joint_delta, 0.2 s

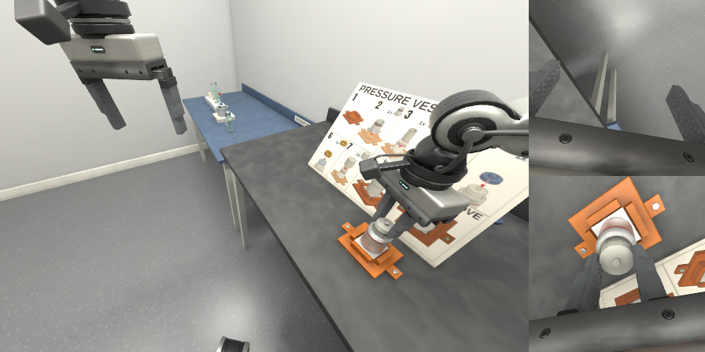R joints 116 52 -112 122 -77 81 -42, 365 -193 99, 0 0 -100, 95 32 0, 31. L joints 143 54 -116 104 123 -100 46, 379 260 267, 0 0 -100, 0 100 0, 110. Torso joints 333. Base. Camera 124 14 395, 75 12 -65, 16 -99 0

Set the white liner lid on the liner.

R494500497502492494502490 B500500500
